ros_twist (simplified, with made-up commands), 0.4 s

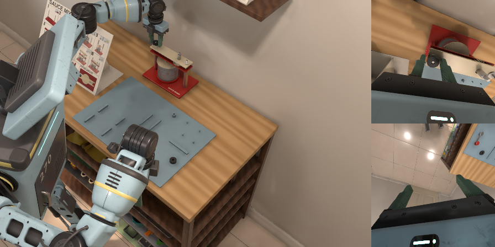R 418 -112 398, 0 1 -100, 0 100 1, 110. L 282 767 181, 1 0 -100, 89 -45 0, 37. Base. Camera 582 -729 1450, -6 63 -77, 99 15 5

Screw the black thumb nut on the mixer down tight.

right_twist: {linear: {x: 0.000, y: 0.000, z: 0.000}, angular: {x: 0.00, y: 0.00, z: 0.00}}
right_gripper: {position: 0.110}
left_twist: {linear: {x: 0.000, y: 0.000, z: 0.000}, angular: {x: 0.00, y: 0.00, z: 2.08}}
left_gripper: {position: 0.035}
cmd_vel: {linear: {x: 0.000, y: 0.000}, angular: {z: 0.000}}
